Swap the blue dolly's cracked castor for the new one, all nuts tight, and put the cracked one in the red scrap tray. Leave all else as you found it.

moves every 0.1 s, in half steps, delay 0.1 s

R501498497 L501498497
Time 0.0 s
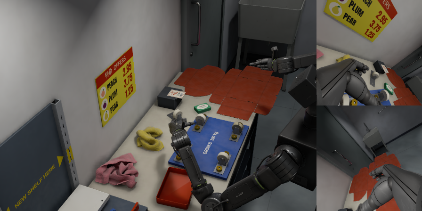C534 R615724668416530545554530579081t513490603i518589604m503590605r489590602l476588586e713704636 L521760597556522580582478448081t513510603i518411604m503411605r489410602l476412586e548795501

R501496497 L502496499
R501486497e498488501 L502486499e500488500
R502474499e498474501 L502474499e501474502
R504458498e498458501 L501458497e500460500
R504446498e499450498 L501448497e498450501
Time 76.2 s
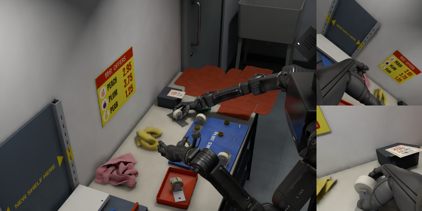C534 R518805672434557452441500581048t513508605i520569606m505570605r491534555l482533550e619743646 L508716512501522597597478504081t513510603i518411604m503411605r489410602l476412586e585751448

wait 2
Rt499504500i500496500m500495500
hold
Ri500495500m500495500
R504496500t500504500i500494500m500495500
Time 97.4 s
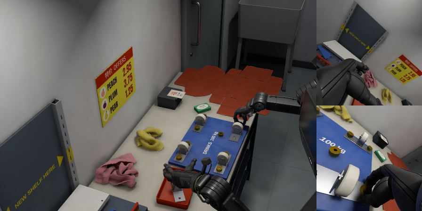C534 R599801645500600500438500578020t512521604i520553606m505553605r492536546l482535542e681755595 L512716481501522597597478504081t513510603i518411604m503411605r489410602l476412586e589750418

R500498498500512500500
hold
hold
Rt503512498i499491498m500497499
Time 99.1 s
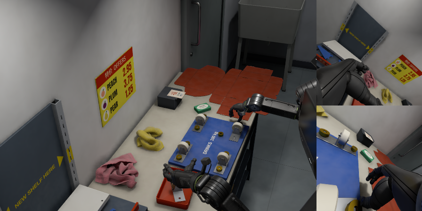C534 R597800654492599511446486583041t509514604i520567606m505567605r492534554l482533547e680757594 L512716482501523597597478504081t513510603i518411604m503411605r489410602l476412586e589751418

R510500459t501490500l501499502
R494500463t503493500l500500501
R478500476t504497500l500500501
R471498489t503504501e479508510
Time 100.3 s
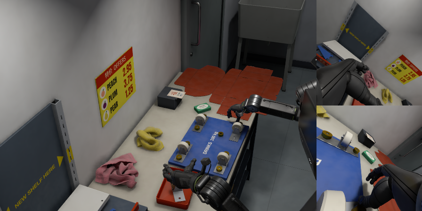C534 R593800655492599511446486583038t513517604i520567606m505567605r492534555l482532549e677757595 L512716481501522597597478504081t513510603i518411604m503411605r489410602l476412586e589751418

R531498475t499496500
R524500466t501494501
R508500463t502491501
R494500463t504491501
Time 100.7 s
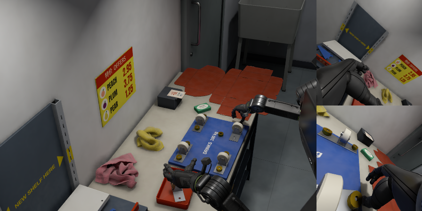C534 R598800652492599511446486583038t508517604i520567606m505567605r492534555l482532549e682757591 L512716481501522597597478504081t513510603i518411604m503411605r489410602l476412586e589751418

R477500471t507492501
R465500484t508496501
R463500504t508500500
R468500521t506504500
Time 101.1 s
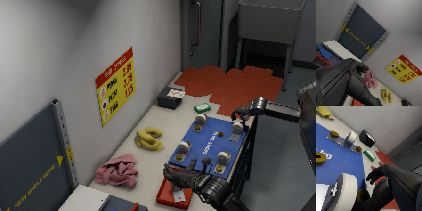C534 R595800647492599511446486583050t512505605i520567606m505567605r492534555l482532549e678760591 L512716481501522597597478504081t513510603i518411604m503411605r489410602l476412586e589751418

R480498534t503506500
R494498538t500507500
R510498535t498507500
R525500525t496506500
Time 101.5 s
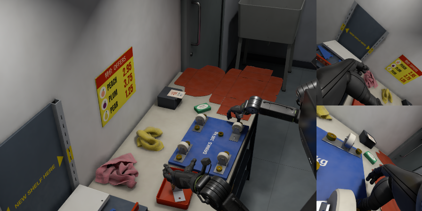C534 R591800653492599511446486583045t519510605i520567606m505567605r492534555l482532549e675759595 L512716481501522597597478504081t513510603i518411604m503411605r489410602l476412586e589751417

R535500510t494503500e526484501
R539500496t494501500
R529500491t494497500
Rt496495500
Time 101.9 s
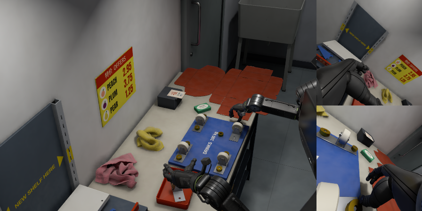C534 R596800655492599511446486583037t513518604i520567606m505567605r492534555l482532549e679757594 L512716481501522597597478504081t513510603i518411604m503411605r489410602l476412586e589751418

Rt498493500
Rt499493500
Rt500494500
Rt501494500
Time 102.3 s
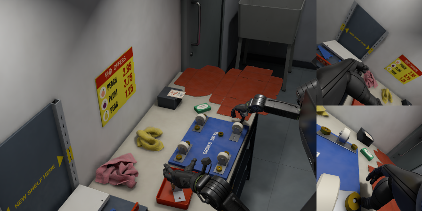C534 R597800654492599511446486583041t510513604i520567606m505567605r492534555l482532549e680757594 L512716481501522597597478504081t513510603i518411604m503411605r489410602l476412586e589750418

Rt502495500
Rt503496500
R502498496
R506498483t504497500
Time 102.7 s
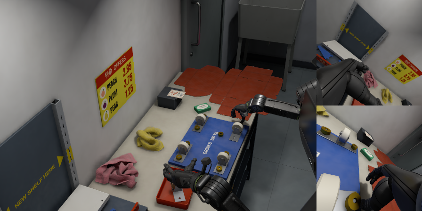C534 R597800654492599511446486583044t510510604i520567606m505567605r492534555l482532549e680757594 L512716481501522597597478504081t513510603i518411604m503411605r489410602l476412586e589751418

R509498469t504498500
R504498462t505499501
R494498463
R477498473t506500501
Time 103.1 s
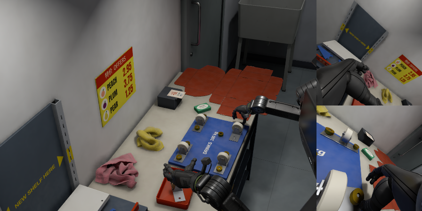C534 R598800650492599511445486583047t510508604i520567606m505567605r492534555l482532549e682758590 L512716481501522597597478504081t513510603i518411604m503411605r489410602l476412586e589750418

R467498486t506503500
R465500504t505504500
R470500521t503506500
R482498534t500506500
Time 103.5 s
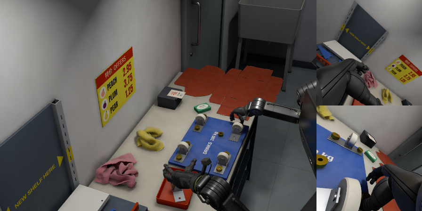C534 R592801649492599511446486583047t517507605i520567606m505567605r492534555l482532549e677760592 L512716481501522597597478504081t513510603i518411604m503411605r489410602l476412586e589750418

R494498540t499506500
R512498536t497505500
R525500525t496504500
R535500508t495501500
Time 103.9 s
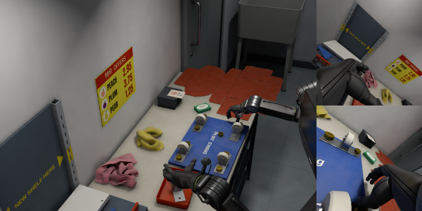C534 R592800654492599511446486583041t517514605i520567606m505567605r492534555l482532549e676758595 L512716481501522597597478504081t513510603i518411604m503411605r489410602l476412586e589751418

R535500490t496499500
R533500475t496497500
R524500464t497494500
R508500461t500491500
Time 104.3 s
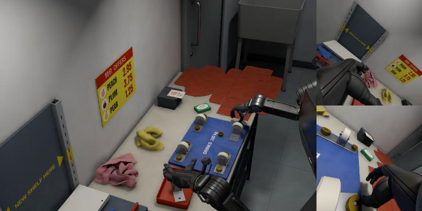C534 R598801653492599511446486583036t510519604i520567606m505567605r492534555l482532549e681758592 L512716481501522597597478504081t513510603i518411604m503411605r489410602l476412586e589751418

R494498461t502491500
R477498471t505492500
R465498484t508496501
R459498504t508499501e468508519
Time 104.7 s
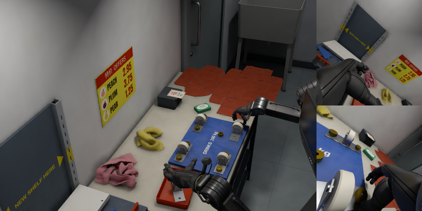C534 R596801647492599511446486583049t509505604i520567606m505567605r492534555l482532549e679760589 L512716481501522597597478504081t513510603i518411604m503411605r489410602l476412586e589750418

R462500520t507503501e467502527
R476500534t504506500
R492498541t501508500
R514498540t499507500
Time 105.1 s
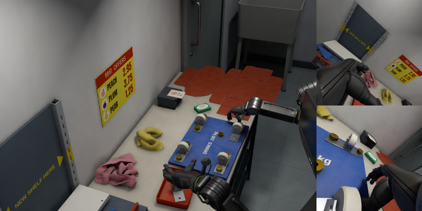C534 R590801652492599511446486583046t517509604i520567606m505567605r492534555l482532549e674759594 L512716481501522597597478504081t513510603i518411604m503411605r489410602l476412586e589750418

R529498531t497505500
R543500515t497502500
R547500497t497500500
R543498474t498499500
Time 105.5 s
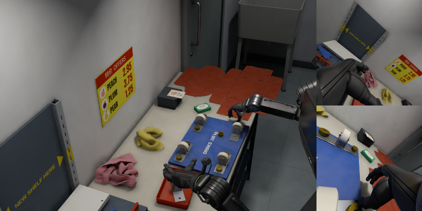C534 R595801656492599511446486583041t514513604i520567606m505567605r492534555l482532549e678757594 L512716481501522597597478504081t513510603i518411604m503411605r489410602l476412586e589750418

R535498457t499498500
R512498449
R487500450
R465500466
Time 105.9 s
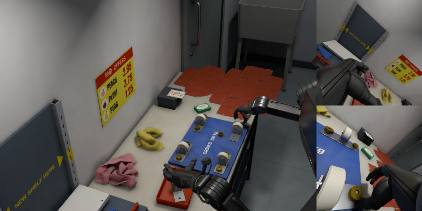C534 R600801649492599511446486583043t512512604i520567606m505567605r492534555l482532549e682758588 L512716481501522597597478504081t513510603i518411604m503411605r489410602l476412586e589750418

R453498485
R455498509
R465500526
R479498542t501504500
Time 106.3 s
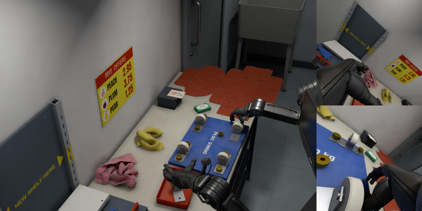C534 R592801647492599511446486583047t513508604i520567606m505567605r492534555l482532549e676761590 L512716481501522597597478504081t513510603i518411604m503411605r489410602l476412586e589750418

R495500546t499504500
R514498542t498505500e501484526
R527498533t497503500
R524490523t497501500
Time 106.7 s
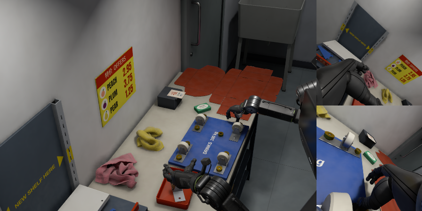C534 R591801655492599511446486583042t514513605i520567606m505567605r492534555l482532549e675759595 L512716481501522597597478504081t513510603i518411604m503411605r489410602l476412586e589751418

R513482513t499499500
R503474508494500495500
R502474500489498491500
R511482475483486488500
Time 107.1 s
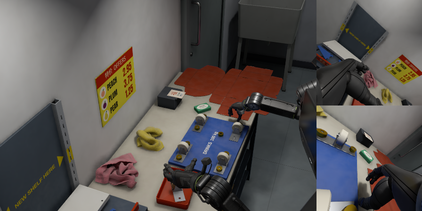C534 R594798657493599510446488583042t512512604i520567606m505567605r492534555l482532549e676756598 L512716481501522597597478504081t513510603i518411604m503411605r489410602l476412586e589751418

R521492450483474488500
R529504435487462491500
R529510433494456495500
R521518452498454498500
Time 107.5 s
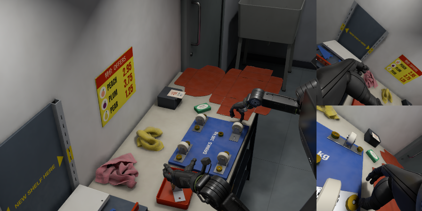C534 R598798648500600500430500571042t512512604i520567606m505567605r492534555l482532549e683751599 L512716481501522597597478504081t513510603i518411604m503411605r489410602l476412586e589751418

R511524475498454500500
R505522492498454500500
R502516500500450500500
R502508500500436500500e501444548
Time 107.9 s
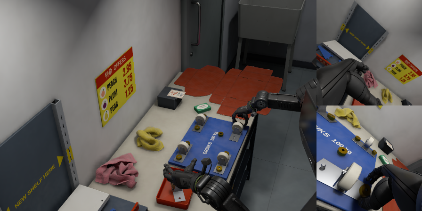C534 R599801645500600500415500552042t512512604i520567606m505567605r492534555l482532549e686743604 L512716481501522597597478504081t513510603i518411604m503411605r489410602l476412586e589751418

R502502500500424500500e490464537
R502498500500440502500
R500496498500466504500
R500496498500488502500
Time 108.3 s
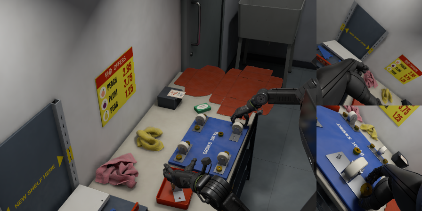C534 R599802645500600500401500517042t512512604i520567606m505567605r492534555l482532549e685739609 L512716481501522597597478504081t513510603i518411604m503411605r489410602l476412586e589750418

hold
R502498498
Rt500503500i500497500m500497500
R502500498500502500500t500505500i500495500m500495500
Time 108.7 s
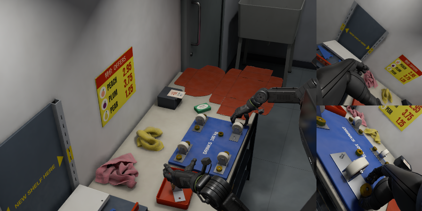C534 R599802645500600500401500514040t512514604i520566606m505566605r492534555l482532549e685738609 L512716481501522597597478504081t513510603i518411604m503411605r489410602l476412586e589750418

Ri500495500
Rt500504500i500494500m500495500
R502498498500498500500t500504500i500494500m500495500
Rt500504500i500494500m500495500
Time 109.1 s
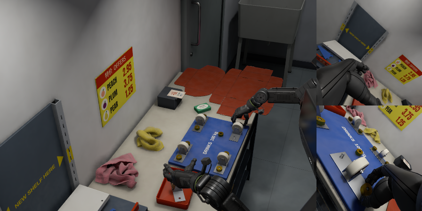C534 R599802645500600500401500514027t512519605i520558606m505559605r492534555l482532549e685739609 L512716481501522597597478504081t513510603i518411604m503411605r489410602l476412586e589750418

Rt500504500i500494500m500495500
Rt500504500i500494500m500495500
Rt500505500i500499500m500495500
Rt501505499i499495499m500498499
R502498498500506500500t502515496i498490497m500494497r500500498l500501499
